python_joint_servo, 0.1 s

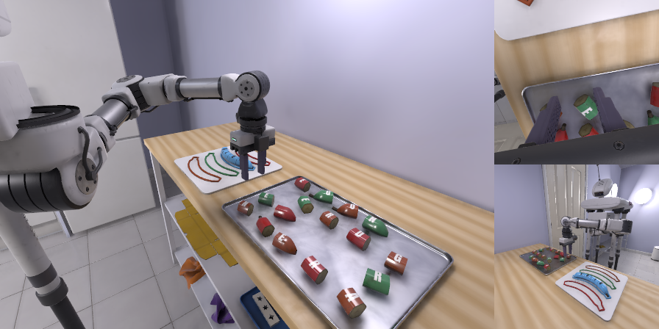R joints -63 102 79 121 75 94 28, 644 10 85, 0 1 -100, 100 5 0, 45. Torso joints 568. Base. Camera 326 -458 379, 49 76 -43, 84 -55 -2
arm.servo_j([-1.102, 1.773, 1.377, 2.103, 1.305, 1.635, 0.489])
arm.gripper.move(0.045)
torso.move(0.568)
base.move(0.000, 0.000, 0.000)

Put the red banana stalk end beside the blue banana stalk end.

arm.servo_j([-1.012, 1.786, 1.369, 2.161, 1.279, 1.622, 0.441])
